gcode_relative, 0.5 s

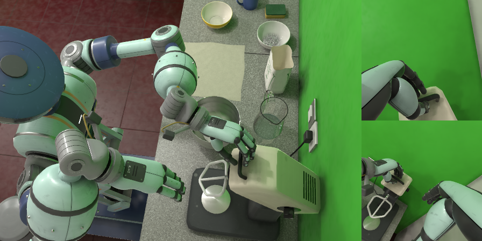R 452 -246 636, 0 0 -100, 100 0 0, 96, tips 15 -12 123, 21 106 124, 4 106 125, -13 107 122. L 637 -131 505, 46 -44 -77, -86 1 -51, 16, tips 16 -34 123, 21 -64 125, 4 -66 125, -13 -66 122. Camera 593 -426 1360, -13 41 -90, 99 15 -7

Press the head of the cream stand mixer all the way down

T2 G91 G1 X5.7 Y-5.3 Z-9.1 A0.0 B0.0 C0.0 S15.2
T2 M100 (thumb) -1.8 16.4 4.7
T2 M100 (index) 0.1 0.6 2.6
T2 M100 (middle) 0.0 6.3 1.6
T2 M100 (ring) 0.2 5.4 -0.4
